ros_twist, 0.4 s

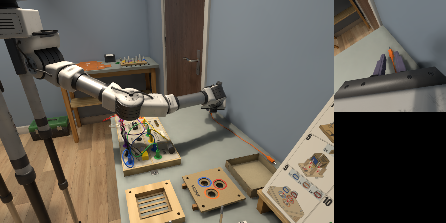R 935 5 837, 30 71 -63, 92 -40 -2, 24. Base. Camera 455 -869 1285, 25 87 -43, 96 -28 -3

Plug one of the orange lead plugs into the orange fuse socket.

twist: {linear: {x: 0.009, y: 0.004, z: -0.005}, angular: {x: 0.02, y: -0.01, z: 0.08}}
gripper: {position: 0.024}
cmd_vel: {linear: {x: 0.000, y: 0.000}, angular: {z: 0.000}}
